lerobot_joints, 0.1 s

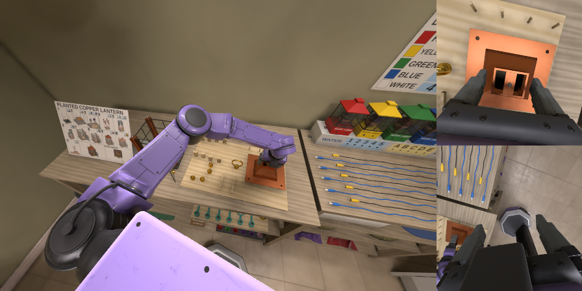R joints 167 17 -22 85 17 -91 48, 462 -480 400, 0 0 -100, -71 -71 0, 94. L joints 97 3 61 71 71 74 62, 580 -16 87, 25 5 -97, 22 -98 0, 79. Torso joints 842. Base. Head 26 50. Camera 119 34 693, 58 28 -77, 44 -90 0
{"right_j1.pos": 166.8, "right_j2.pos": 16.8, "right_j3.pos": -22.4, "right_j4.pos": 84.7, "right_j5.pos": 16.7, "right_j6.pos": -91.2, "right_j7.pos": 48.4, "right_grip.pos": 100, "left_j1.pos": 97.1, "left_j2.pos": 2.6, "left_j3.pos": 60.6, "left_j4.pos": 70.7, "left_j5.pos": 70.8, "left_j6.pos": 73.5, "left_j7.pos": 61.6, "left_grip.pos": 84, "t1.pos": 841.8, "forward.pos": 0.0, "left.pos": 0.0, "turn_left.pos": 0.0, "pan.pos": 26.1, "tilt.pos": 50.0}

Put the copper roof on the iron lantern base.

{"right_j1.pos": 166.8, "right_j2.pos": 16.8, "right_j3.pos": -22.4, "right_j4.pos": 84.7, "right_j5.pos": 16.7, "right_j6.pos": -91.2, "right_j7.pos": 48.5, "right_grip.pos": 100, "left_j1.pos": 97.1, "left_j2.pos": 2.5, "left_j3.pos": 60.6, "left_j4.pos": 70.6, "left_j5.pos": 70.8, "left_j6.pos": 73.5, "left_j7.pos": 61.6, "left_grip.pos": 41, "t1.pos": 841.8, "forward.pos": 0.0, "left.pos": 0.0, "turn_left.pos": 0.0, "pan.pos": 26.1, "tilt.pos": 50.0}
